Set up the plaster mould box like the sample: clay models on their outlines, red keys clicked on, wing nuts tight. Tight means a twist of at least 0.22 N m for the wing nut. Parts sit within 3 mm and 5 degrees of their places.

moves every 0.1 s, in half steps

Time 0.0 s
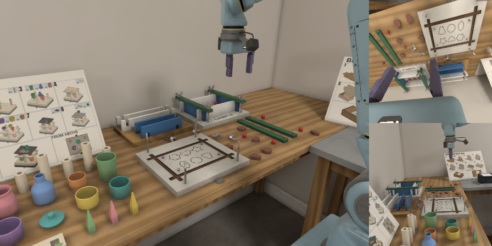C523 R532544444500600500418500443072e574482375

hold
hold
R500502500e500492502
Re498482502
Re497474504
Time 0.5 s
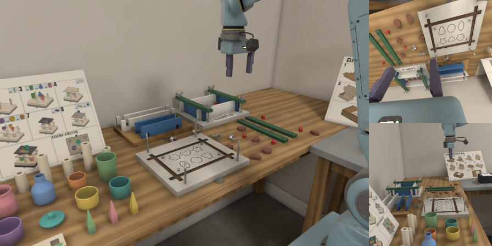C523 R532544444500600500418500442072e574480375

Re497472506
Re495468505
Re495464507
Re495464507
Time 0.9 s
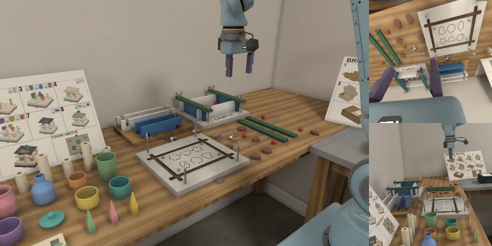C523 R532544444500600500418500442072e573473376

Re495466507
Re495470507
R500498500e495474505
R500498500e497480504
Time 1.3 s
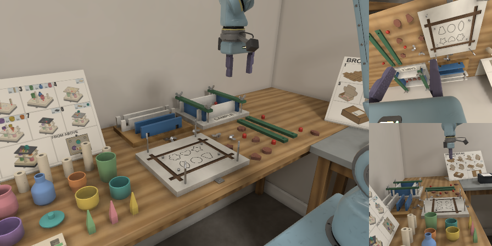C523 R532544444501600500418500442072e572467378

Re497488504
hold
hold
hold
R500500500498500500500
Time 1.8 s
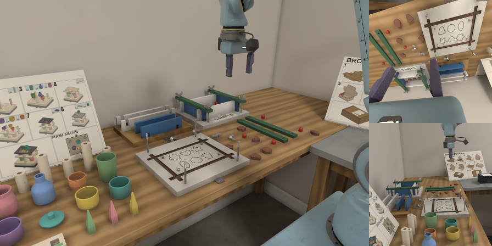C523 R532544444501600500418500442072e572465378

R500508498491500494500
R501520494482500487500
R501532492471500478500
R501538492464500475500
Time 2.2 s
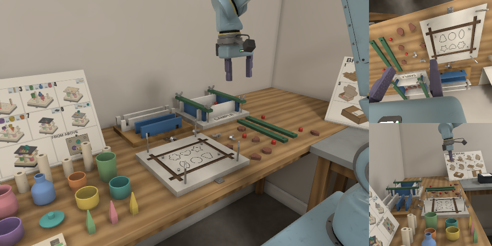C523 R532548443510599487418501443072e567468385

R501534494467500480500
R501522494478500486500
R503510494489500492500
hold
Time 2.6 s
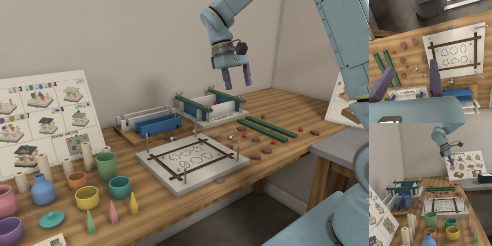C523 R532553442521593470418500443072e561473393

R500500500
hold
hold
hold
R501514506502512500471
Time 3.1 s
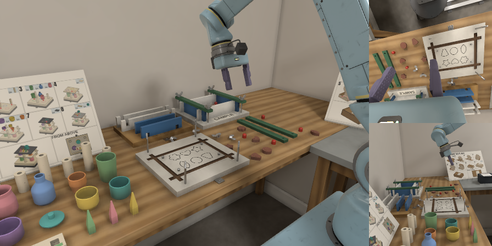C523 R532554442521593470418500443072e561474393

R501532514506526503500
R500548522509540506500
R501558529513550506500
R502564533513554504500
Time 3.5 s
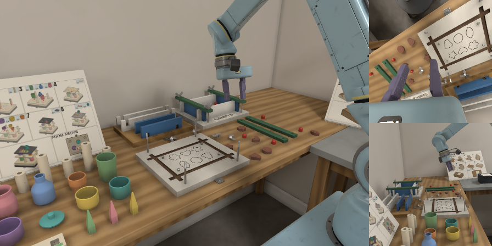C523 R532565447508596472404500473043e560476397

R502564533514556503500
R502564531514556501500
R502564533516556499500
R502562533516554499500
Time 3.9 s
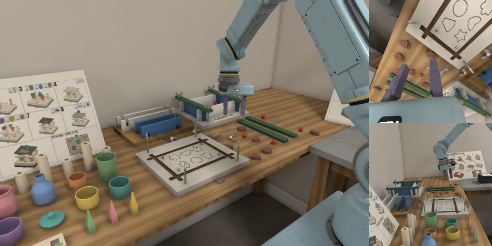C523 R533580454498598482401501515043e556479401

R504564531515556497500
R504564531513556494500
R504564533513554494500
R506564534514554492500
